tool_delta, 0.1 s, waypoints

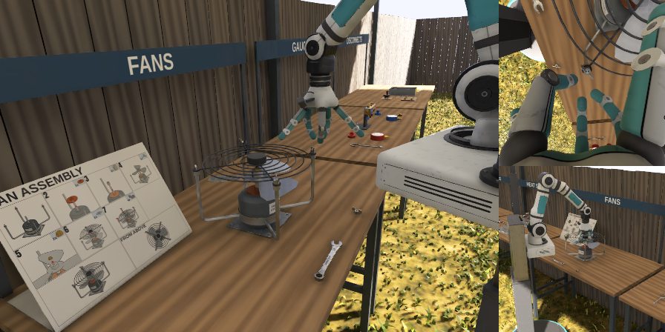R 193 280 969, 0 100 0, 7 0 100, 31, tips 0 -24 147, 113 -37 129, 14 19 146, -14 19 146, -112 -36 130. Base. Camera 526, -2 35 94, 100 6 0

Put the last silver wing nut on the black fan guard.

R463491491500500531498t500501499i499501501m499498500r501498500l501500500 B500500501
